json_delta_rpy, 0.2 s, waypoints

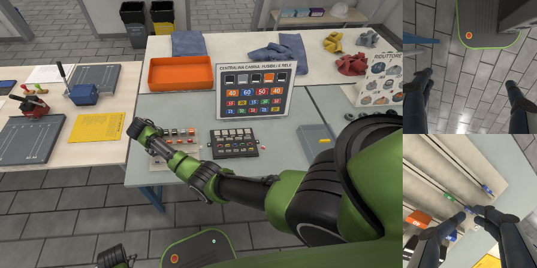R 594 28 837, -5 15 -99, -48 87 16, 13, tips 0 -16 146, 12 15 146, -12 14 147. L 129 254 720, 4 2 -100, -99 11 -4, 126, tips 0 75 145, 12 -74 147, -12 -74 147. Base. Head -21 56. Camera 99 -24 1655, 52 -20 -83, -35 -94 0

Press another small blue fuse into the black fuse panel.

{"right": {"position": {"x": 0.3, "y": -0.7, "z": -2.7}, "rotation": {"roll": 0.2, "pitch": -0.2, "yaw": 0.0}, "grip": 0.09, "thumb": {"thumb_x": 0.0, "thumb_y": 2.5, "thumb_z": 0.0}, "index": {"index_x": 0.0, "index_y": -1.9, "index_z": 0.5}, "middle": {"middle_x": 0.0, "middle_y": -2.9, "middle_z": 0.0}}, "left": {"position": {"x": -0.3, "y": -0.4, "z": 0.3}, "rotation": {"roll": 0.1, "pitch": -0.2, "yaw": -0.1}}, "head": {"pan": -0.1, "tilt": 0.0}}
